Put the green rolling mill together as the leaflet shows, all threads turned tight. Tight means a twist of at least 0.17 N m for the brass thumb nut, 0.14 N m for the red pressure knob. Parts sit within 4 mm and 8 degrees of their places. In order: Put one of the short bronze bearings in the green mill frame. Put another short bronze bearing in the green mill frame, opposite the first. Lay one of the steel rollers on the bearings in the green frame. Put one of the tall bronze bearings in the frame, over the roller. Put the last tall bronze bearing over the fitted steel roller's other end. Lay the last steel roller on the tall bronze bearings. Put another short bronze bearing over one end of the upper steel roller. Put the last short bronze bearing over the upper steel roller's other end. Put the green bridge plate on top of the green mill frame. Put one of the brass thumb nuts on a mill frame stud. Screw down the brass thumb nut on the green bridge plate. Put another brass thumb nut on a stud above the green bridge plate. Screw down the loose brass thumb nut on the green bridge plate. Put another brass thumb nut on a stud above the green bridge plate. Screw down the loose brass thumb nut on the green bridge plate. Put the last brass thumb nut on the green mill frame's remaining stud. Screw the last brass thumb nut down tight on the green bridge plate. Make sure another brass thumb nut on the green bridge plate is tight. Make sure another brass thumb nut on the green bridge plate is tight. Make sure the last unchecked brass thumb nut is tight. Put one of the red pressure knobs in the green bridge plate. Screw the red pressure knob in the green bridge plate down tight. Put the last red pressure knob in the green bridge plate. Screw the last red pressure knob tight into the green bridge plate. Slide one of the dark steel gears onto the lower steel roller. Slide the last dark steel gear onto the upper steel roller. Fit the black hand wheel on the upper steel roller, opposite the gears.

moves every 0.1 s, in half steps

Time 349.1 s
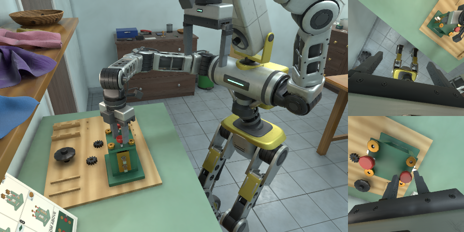C531 R455621416500600500587500450038e468575486 L519547400500600500437500578110e585520409

R500500500500390500500
R500500500500390500500
R500500500500390500500
R500500500500392500500
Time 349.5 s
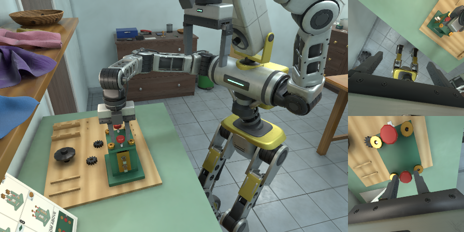C531 R455621416500600500598500521038e468576486 L519547400500600500437500578110e585520409

R500500500500392500500
R500500500500390500500
R500500500500390500500
R500500500499392498500
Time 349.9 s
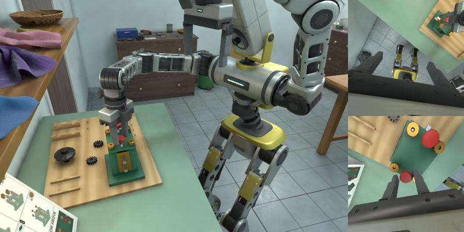C531 R455621416500600500540500591038e468577486 L519547400500600500437500578110e585520409

R500500500499392498500e500496500
R500500500500390500500
R500500500500398500462
R500500500500438500500
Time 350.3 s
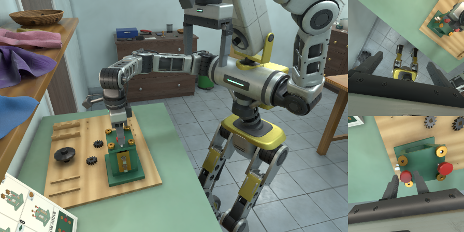C531 R455621416501600500461500592038e468577486 L519547400500600500437500578110e585520409

R500500500500478500500
hold
R500500500501510502500
R500500500501550502500
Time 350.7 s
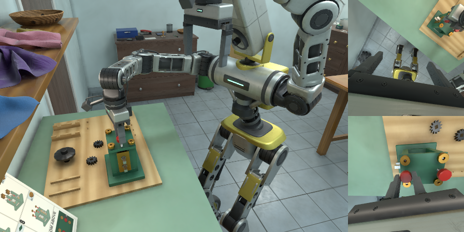C531 R455621416500600500455500589029e468577486 L519547400500600500437500578110e585520409

R500500500500592500500
R500500500500612500500
R500500500500614500500
R500500500500614500500
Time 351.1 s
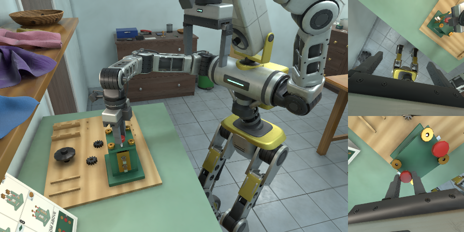C531 R455621416500600500521500598029e468576486 L519547400500600500437500578110e585520409

R500500500500616500500
R500500500502616499500
R500500500502614499500
R501500502500614500500
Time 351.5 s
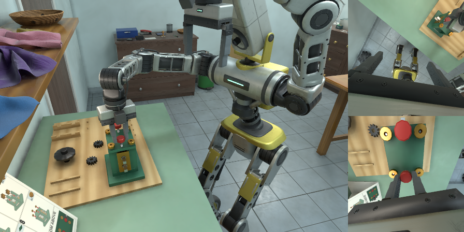C531 R455621416500600500593500537029e468576486 L519547400500600500437500578110e585520409

R501500502500616500500
R501500502502616499500e503488501
R501500502502614499500
R501500502502614499500
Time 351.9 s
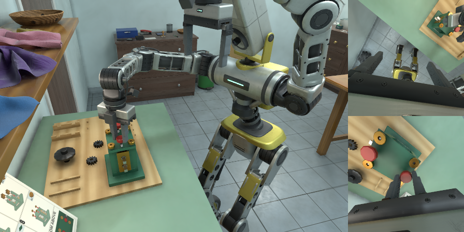C531 R455621416500600500588500452029e468574487 L519547400500600500437500578110e585520409

R501500502502616499500
R503500501502616499500
R503500501500612500500
R503500501500594500500
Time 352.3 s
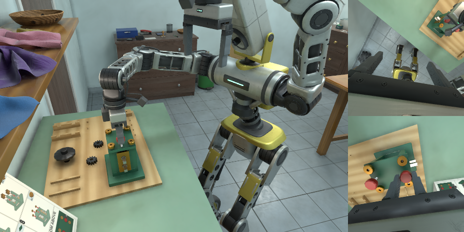C531 R454621416500600500519500402029e468573487 L519547400500600500437500578110e585520409

R503500501502578499500
R503500501502572499500
R498500501500574500500
R498500501500574500500
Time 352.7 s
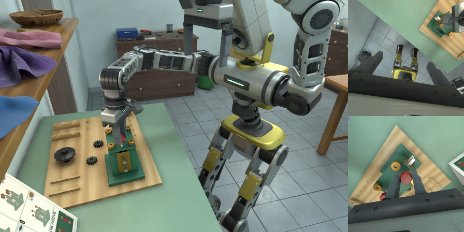C531 R455621416500600500464500407030e468572487 L519547400500600500437500578110e585520409

R498500501500568500500
R498500501501542502500
hold
hold
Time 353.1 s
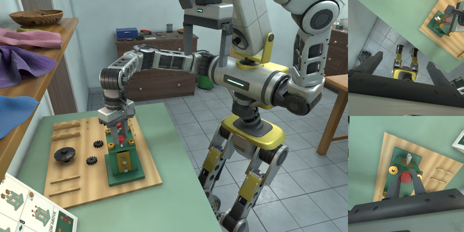C531 R455621416500600500437500422029e468572487 L519547400500600500437500578110e585520409

R498500501500504500510
R498500501500504500509
hold
R502500499
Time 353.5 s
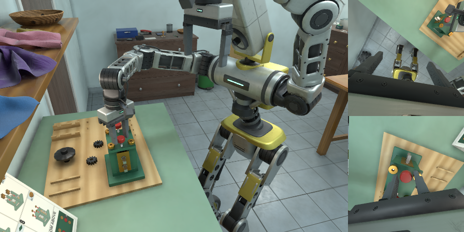C531 R454621416500600500436500423038e468572487 L519547400500600500437500578110e585520409

R502496499500498500500
R499476503498494501500
R491456512496486505500
R471458545489470513500
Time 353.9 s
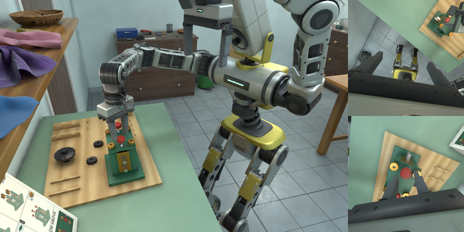C531 R454617417499600499439498421038e468570489 L519547400500600500437500578110e585520409

R453472580487456522512
R440494602486448527500
R439512607487444529500
R439524607491444531500e499526644
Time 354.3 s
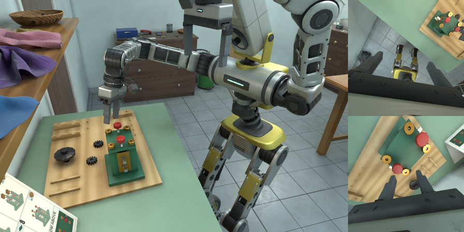C531 R443613435484598486471482406050e463571517 L519547400500600500437500578110e585520409

R440530605493446535500e513530637
R442540601495448538500
R444554597498450539500
R454576577501450539500
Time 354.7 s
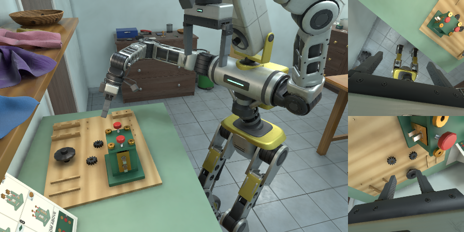C531 R429623461464588469523476406050e468580547 L519547400500600500437500578110e585520409

R465596554503452543500
R476610526505456546500
R485612502505458544500
R487588487505470532500
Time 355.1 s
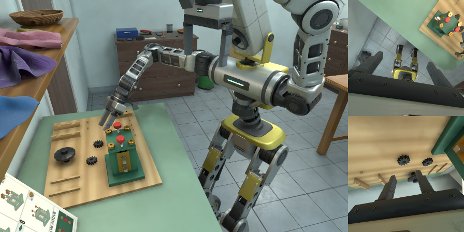C531 R423643468451577458556491418050e474589558 L519547400500600500437500578110e585520409

R484558482503484520500
R489528486
hold
R500500500500500500500
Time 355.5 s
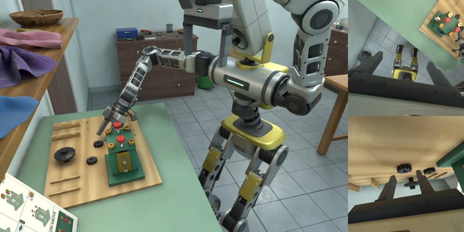C531 R421654465447571454566500424050e472591555 L519547400500600500437500578110e585520409

hold
R497502499
R490512495e491498485
R483522487e485496476
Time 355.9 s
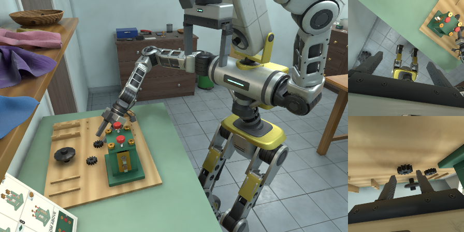C531 R420655464447571454566500424050e471591554 L519547400500600500437500578110e585520409

R478526483e484506470
R480526486500502500500
R489514493
R496504498500500500460
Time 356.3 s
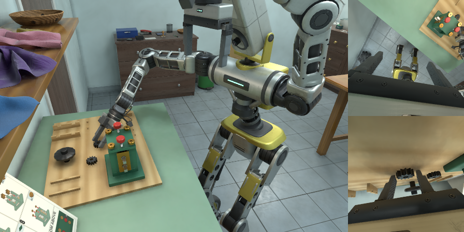C531 R416660461447571454565500424050e469592549 L519547400500600500437500578110e585520409

R500500500500500500460
R500500500500500500460
R500500500500500500490
R500498500500502500490
R503482501493506492490
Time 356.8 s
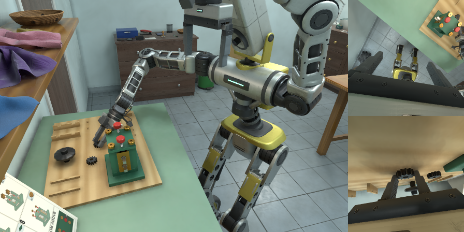C531 R416660461446571454565500424041e469592549 L519547400500600500437500578110e585520409

R508464498484512482500
R523456495467528461500
R538456493453544442500
R547458492451550431500
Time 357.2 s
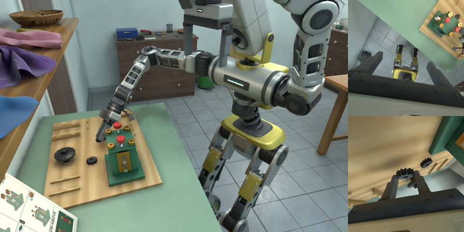C531 R421651461457573447542465416041e471591554 L519547400500600500437500578110e585520409

R550460490454550425500
R550460490459552422500
R550460490463552420500e509490518
R553460491469552418500e507490515
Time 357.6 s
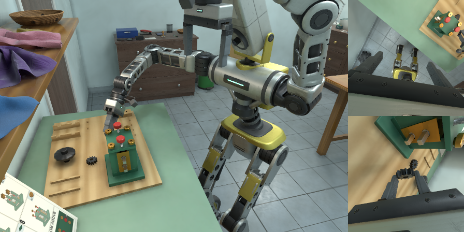C531 R432642459478574436477433430041e474589558 L519547400500600500437500578110e585520409

R554462488474550415500e506494510
R553462487480548414500e503498505
R549466484485546418500e500498500
R539476479490534438500e496498493
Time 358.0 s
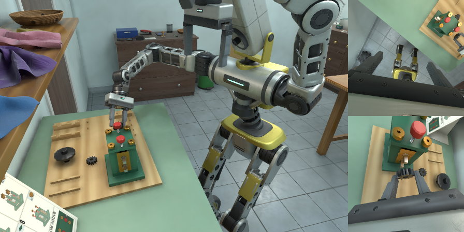C531 R443634456499570429418459460041e475588560 L519547400500600500437500578110e585520409

R525488475495520461500e490498487
R511496484497508480500e493498488
R502498496
R500498500500500500500
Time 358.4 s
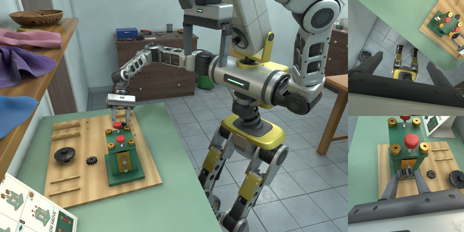C531 R447632453506568427408474469041e474588558 L519547400500600500437500578110e585519409

hold
R500500500
R500504500e500514500 Le492518502
R495520499499500503500
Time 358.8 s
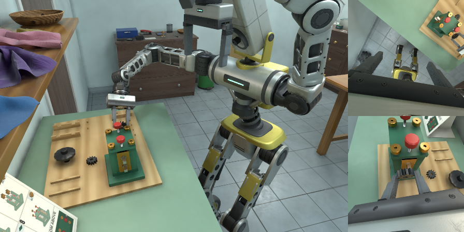C531 R447632453505568427408474469041e474589558 L519547400500600500437500578110e585520409

R490536495
R488552491499500505500
R488562491498500508500
R487556494
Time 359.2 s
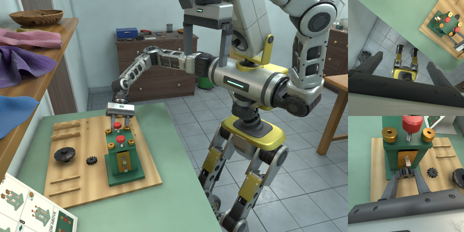C531 R445641451503568427409471469041e472592556 L519547400500600500437500578110e584521409

R490540495498500504500
R495520496
R497506499
hold
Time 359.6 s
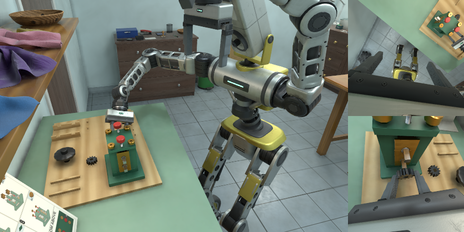C531 R443649450502567426410468470041e471594554 L519547400500600500437500578110e584521409

hold
hold
R502500499
R501500497
R501500495
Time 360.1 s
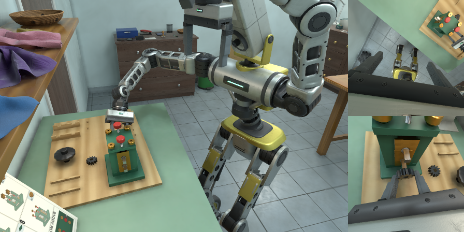C531 R443649450502567426410469470041e471594554 L519547400500600500437500578110e584521409

R502498492
R504498491
R504500491
R504500491
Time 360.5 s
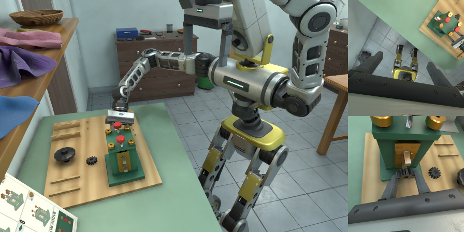C531 R443649448502567426410469470041e471594553 L519547400500600500437500578110e584521409

R500500500
hold
hold
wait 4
R501500497
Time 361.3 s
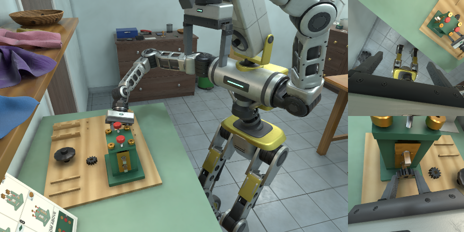C531 R443649448502567426410469470041e471594553 L519547400500600500437500578110e584521409

R503500493501502502500
R503500489
R505500485
R500500500
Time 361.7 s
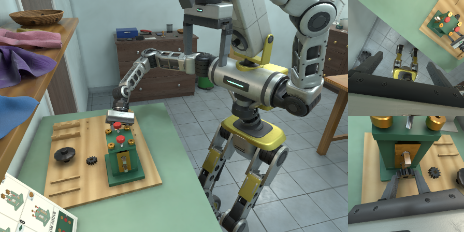C531 R443649448500568426410468470041e470593552 L519547401500600500437500578110e584521409

hold
hold
hold
hold
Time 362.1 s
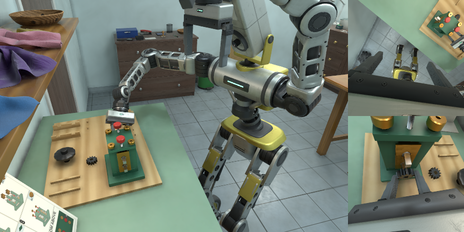C531 R444649448501567426410468470041e471594553 L519547400500600500437500578110e584521409

hold
R499502498
R501502495
R501502490
R503502489
